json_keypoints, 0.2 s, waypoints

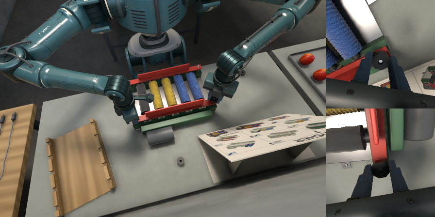R 400 -177 917, 0 0 -100, 99 12 0, 29. L 401 167 916, 0 0 -100, 66 75 0, 29. Base. Camera 690 -85 1491, -46 5 -89, 23 97 -7
{"right": {"points": [399.5, -177.1, 1036.9, 375.4, -180.3, 916.9, 423.7, -174.3, 916.9]}, "left": {"points": [401.2, 166.7, 1036.2, 417.2, 184.8, 916.1, 385.0, 148.4, 916.2]}, "base": [0.0, 0.0, 0.000]}

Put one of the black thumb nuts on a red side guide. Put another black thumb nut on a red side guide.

{"right": {"points": [400.4, -176.2, 1035.1, 370.3, -175.2, 915.3, 428.9, -179.1, 914.9]}, "left": {"points": [401.2, 166.7, 1035.3, 426.5, 186.1, 915.3, 375.7, 147.1, 915.4]}}
